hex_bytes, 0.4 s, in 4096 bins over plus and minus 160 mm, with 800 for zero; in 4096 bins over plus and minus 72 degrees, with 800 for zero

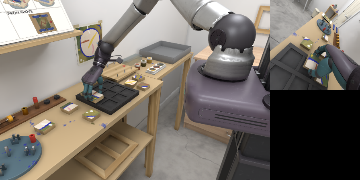R -180 473 790, 0 100 1, -54 1 -84, 51, tips 15 13 125, 23 79 125, 7 79 125, -10 40 61, -21 39 55. Base. Camera 1385, 1 49 87, 100 -2 0

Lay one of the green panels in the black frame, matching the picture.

8257217987C37B48389F47FF80A7F480080080080080080080280C7D37F880D7E3800800800
